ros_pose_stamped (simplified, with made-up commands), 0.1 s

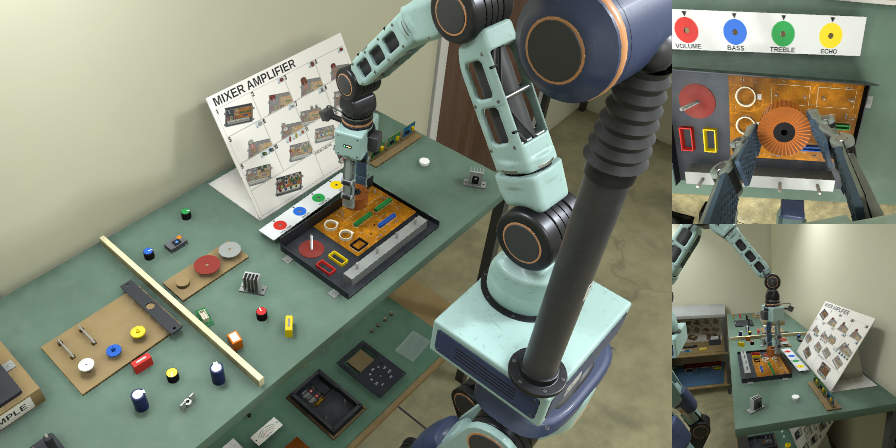R 484 -59 946, 0 -1 -100, 34 -94 1, 57. Base. Camera -274 790 1904, 51 -53 -68, -72 -70 1
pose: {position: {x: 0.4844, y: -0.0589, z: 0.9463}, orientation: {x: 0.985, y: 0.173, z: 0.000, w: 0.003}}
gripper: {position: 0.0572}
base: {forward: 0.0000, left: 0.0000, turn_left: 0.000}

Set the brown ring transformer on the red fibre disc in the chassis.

pose: {position: {x: 0.4844, y: -0.0073, z: 0.9484}, orientation: {x: 0.985, y: 0.173, z: 0.000, w: 0.001}}
gripper: {position: 0.0476}
base: {forward: -0.0002, left: -0.0001, turn_left: 0.000}
